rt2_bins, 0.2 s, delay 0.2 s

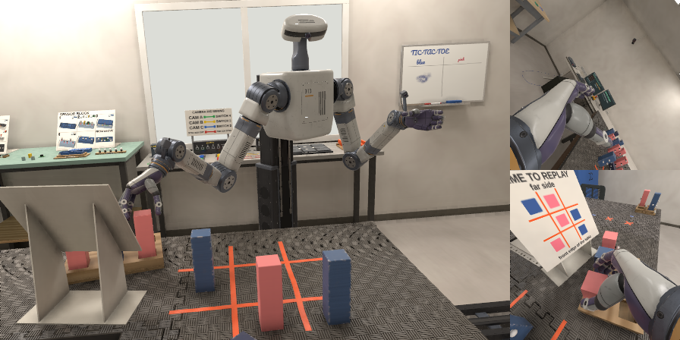R 174 -781 162, 54 -24 -81, -40 -92 1, 70, tips 16 3 125, 21 89 126, 4 88 126, -12 89 122, -28 90 109. L 507 131 361, 37 -92 16, -93 -38 -1, 96, tips 15 12 123, 21 -106 124, 4 -106 125, -13 -107 122, -28 -104 102. Base. Camera 1175 -1172 534, -75 61 -25, 64 77 -5

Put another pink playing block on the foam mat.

0 127 128 126 128 128 128 104 128 130 128 128 127 128 128 128 128 128 128 128 128 128 128 128 128 128 128 128 128 0 128 128 128 128 128 128 128 128 128 128 128 128 128 128 128 128 128 128
